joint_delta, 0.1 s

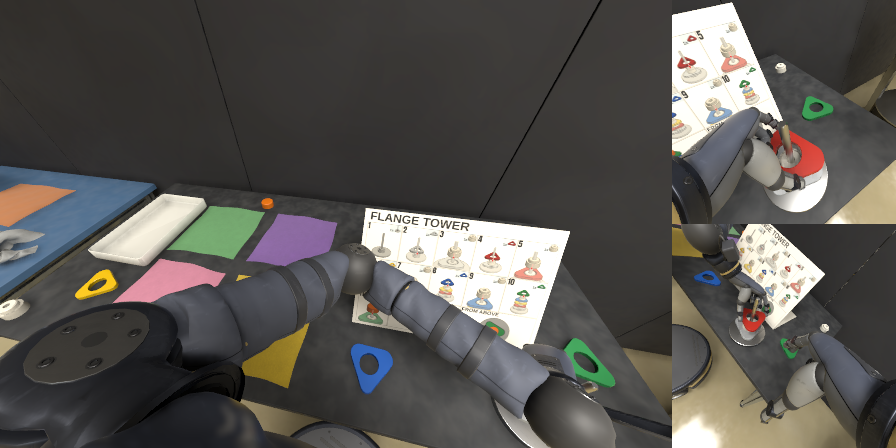R joints 50 110 -55 102 137 -68 -54, 350 -475 222, -12 12 -98, 71 70 -1, 96, tips 16 -12 123, 24 106 124, 7 106 125, -10 41 66, -22 39 59. L joints 66 -11 -92 98 22 -89 122, 404 -248 96, 6 -46 -88, -99 -11 -1, 58, tips 16 2 124, 14 -96 125, 7 -45 63, -10 -43 55, -22 -42 50. Torso joints 687. Base. Head 30 42. Camera 123 41 585, 64 37 -67, 50 -87 0

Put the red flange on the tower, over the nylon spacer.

R500501500501500500500500t500500500i500500500m500500499r500500500l500500500 L478502503498479500490485t502466498i503533500m500500500r500500500l500500500 B500500500
